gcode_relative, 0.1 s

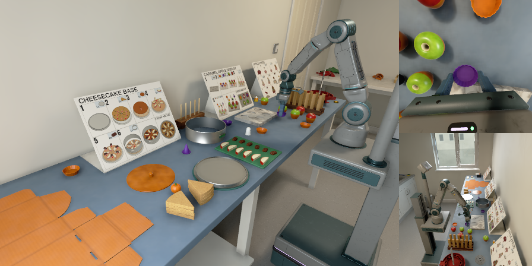R 452 -77 45, 0 0 -100, -25 97 0, 58. Base. Camera -94 1345 544, 59 -69 -42, -75 -66 3

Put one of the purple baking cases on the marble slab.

G91 G1 X10.4 Y17.1 Z4.7 A0.0 B0.0 C0.0 S53.3
